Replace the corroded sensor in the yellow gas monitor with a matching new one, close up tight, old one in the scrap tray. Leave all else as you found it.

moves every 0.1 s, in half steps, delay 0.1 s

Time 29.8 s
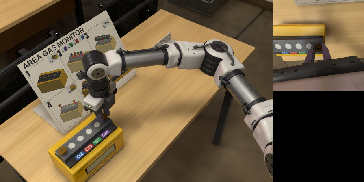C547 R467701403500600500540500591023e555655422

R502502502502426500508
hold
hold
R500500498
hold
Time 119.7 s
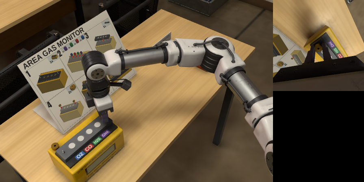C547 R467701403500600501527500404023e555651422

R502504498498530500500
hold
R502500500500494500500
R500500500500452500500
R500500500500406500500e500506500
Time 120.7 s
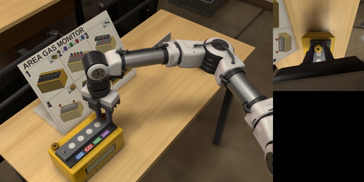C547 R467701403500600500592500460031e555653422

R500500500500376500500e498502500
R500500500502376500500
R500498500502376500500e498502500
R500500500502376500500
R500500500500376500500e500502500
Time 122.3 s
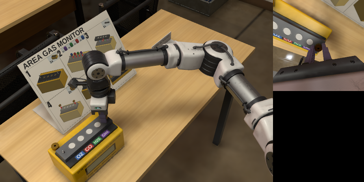C547 R467701403500600500511500599023e554655422

R500500500500622500500e502494500
R500500500500622502500
R500500500498624502500e502492500
R500500502498624502500
R500500502498624500500e504496501
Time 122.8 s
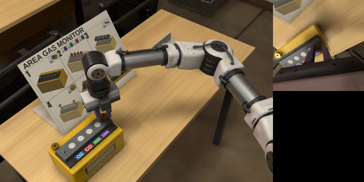C547 R467701402500600500588500547023e554654422

R502500502498622500500
R502500502500622500500e504492501
R502500502498624500500
R502500500498624500500e506490501
R504500501498624500500
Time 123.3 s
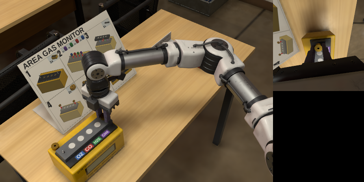C547 R467701402500600500574500433023e554653422

R504500501498622500500e504490501
R504500501498622500500
R504500501498624500500e502490500
R504500499496624499500
R504500499496622499500e500486498
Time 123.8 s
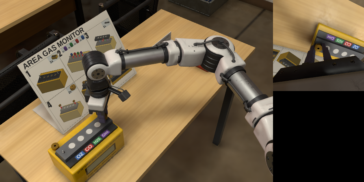C547 R467701403499600501473501404023e555650422

R504500499496622499500
R502500498496624499500e500486498
R502500498496624499500
R502500498498622500500
R502500498498622500500e500486498
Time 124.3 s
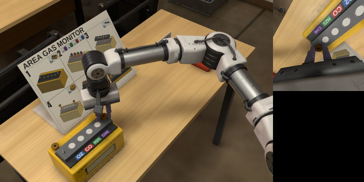C547 R467701403500600500402500481023e555647422

R500500498498622502500
R500500498498622502500
R500500498498616500514e502486498
R500500498498574500508
R500500498500528500500
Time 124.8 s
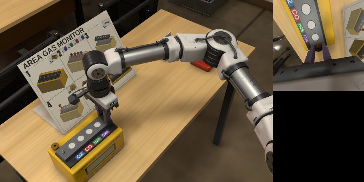C547 R467701403500600500438500578023e556644422

hold
R498500498500500500500
hold
hold
hold
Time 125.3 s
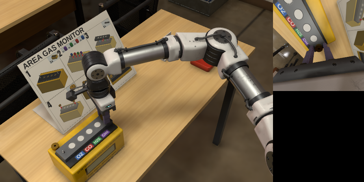C547 R467701402501600500448500585031e555643421

R502500502500450500500
R502500500500402500500e500510502
R500500500500380500500
R500500500502378500500
R500500500502376500500e500514502
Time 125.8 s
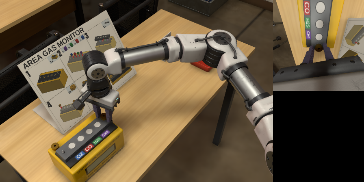C547 R467701403500600500406500535031e555646422

R500500500502376500500
R500500500500378500500e496506499
R500502500500378500500
R500500500502378500500e496506499
R500500500502376500500
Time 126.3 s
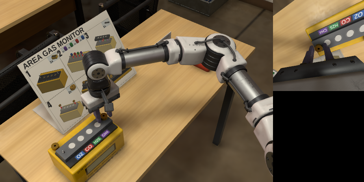C547 R467701403500600499427500432031e555649422

R500500500502376500500e498510502
R500500500502378500500
R500500500502378500500e496502499
R500502500502376498500
R500500500502376498500e500506500
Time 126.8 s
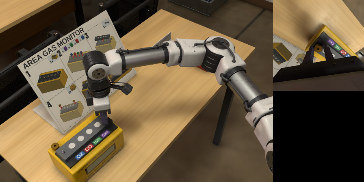C547 R467701403500600500528500404031e555652423

R500498500502378500500
R500500500502378500500e500504500
R500502500500378500500
R500500500500376500500e500504500
R500500500502376500500
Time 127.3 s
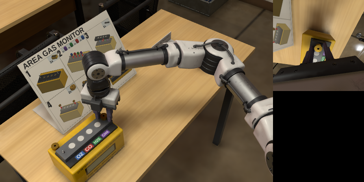C547 R467701403500600500598500482031e555653422

R502500500502378500500e498500500
R500500500502378500500
R500500502502378500500e498500500
R500500500502376500500
R500500500500376500500
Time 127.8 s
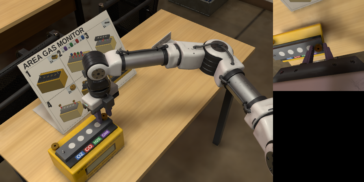C547 R467701403500600500560500580031e555654422

R500500500500386500481e500504500
R500500500500428500500
R500500500502472500500
R500500500500494500500
hold
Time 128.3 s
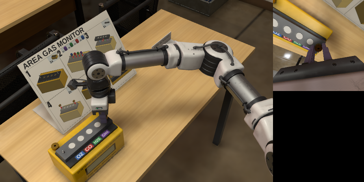C547 R467701403500600500498500600024e554655422

hold
R500500500500508500500
R500500500500550500500
R500500500500596500500e500496500
R500500500498618500500
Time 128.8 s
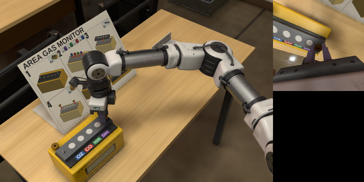C547 R467701403500600500521500598023e554655422

R500500500498622500500e504492501
R500500500498622500500
R500500500498624500500e504494501
R500500500498624502500
R500500500498622502500e502492500
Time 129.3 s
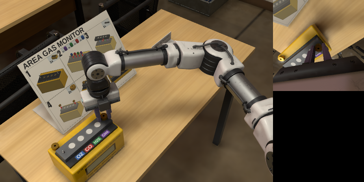C547 R467701402501600500597499526023e554654422

R502500502498622500500
R502500502498624500500
R502500500500624500500e502494500
R502500500500624500500
R502500500498622500500e504490501
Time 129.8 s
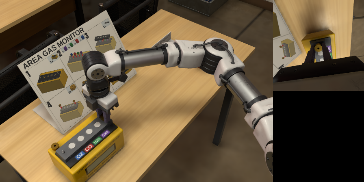C547 R467701402500600500566500425023e554653422

R502500500498622500500
R504500501498624500500e504492501
R504500501498624500500
R504500501498622500500e506492501
R502500498498622500500e502486498
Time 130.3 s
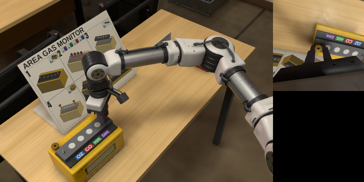C547 R467701403500600501463501407023e555651422

R502500498496624499500
R502500498496622501500e504492501
R502500498498622502500
R502500498498622502500e504488501
R502500498498624502500
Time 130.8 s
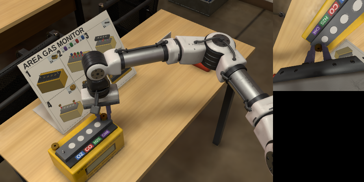C547 R467702403501600500400501492023e555648422

R500500498498624502500e502484498
R500500498498622502500
R500500498498614500515
R500500498498574500508
hold
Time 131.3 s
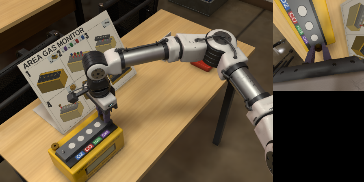C547 R467702403500600500437500578023e555645422

R500500498500504500500
hold
hold
hold
hold
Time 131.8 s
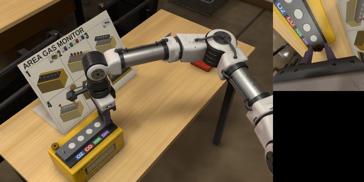C547 R467702402501600500448500585038e555645422

hold
hold
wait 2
R500500500500452500500e502498500
R500500500500402500500
R500500502502378500500e500512502
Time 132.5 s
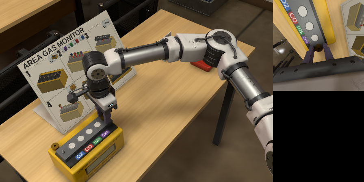C547 R467702402500600500430500571031e555645422

R500500500502378500500
R500500500502378500500e502512502
R500500500500376500500
R500500500500376500500e496506499
R500500500502378500500
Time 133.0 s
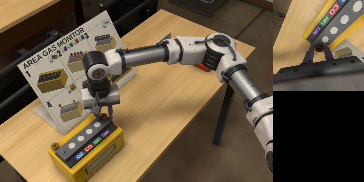C547 R467701403500600500402500480031e555649422

R500500500502378500500e496504499
R500500500502378500500
R500500500502378500500
R500500500502376500500e496506499
R500500500502376498500
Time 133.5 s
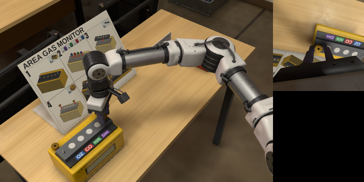C547 R467702403500600500484500401031e555651422

R500500500502378498500e498504500
R500502500500378500500
R500500500500376500500e498504500
R500500500502376500500
R500500500502378500500e498502500
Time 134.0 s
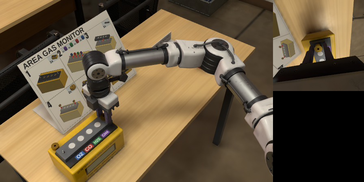C547 R467702403500600499575499434031e555653422

R500500500502378500500
R500500500502378500500e500502500
R500502500502376500500
R500500502502376500500e498502500
R500500500500378500500
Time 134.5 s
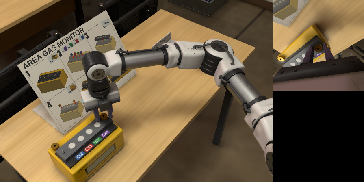C547 R467702403500600500593500537031e555654422

R500498500500378500500e498502500
R500500500502378500500
R500500500502386500481e500500500
R500500500500426500500
R500500500500470500500
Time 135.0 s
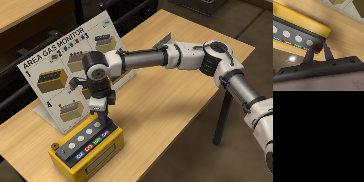C547 R467701403500600500503500600031e554655422

hold
hold
hold
R500502500500508500500
R500502500500550500500
R500502500500594500500e502498500
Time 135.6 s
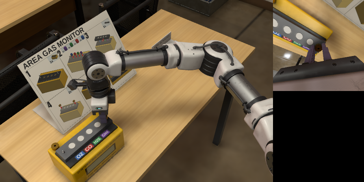C547 R467701403500600500499500600023e554655422

R500502500498618500500
R500502500498622500500e502494500
R500502500498624500500
R500502500498624502500e502492500
R500502500498624502500
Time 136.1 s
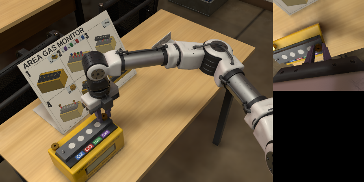C547 R467701403501600500583499556023e554654422

R502502500498622500500
R502500500498622500500e500494500
R502500500498622500500
R502500500498624500500e502492500
R502500500498624500500
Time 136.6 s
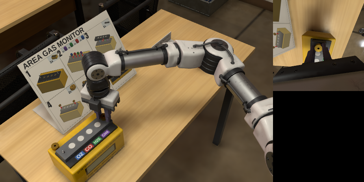C547 R467702403500600500587500451023e554653422

R502500500498624500500e504492501
R502500500498622500500
R502500500498622500500e504494501
R502500500498624500500
R502500500498624500500e506492501
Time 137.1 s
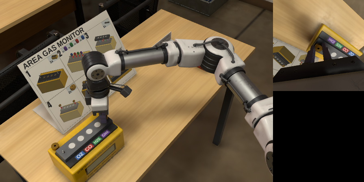C547 R467702403500600500495501400023e555651422

R502500498498622502500
R502500498498622502500e508490501
R502500498496624501500
R502500498496624501500e504490501
R502500498498622502500
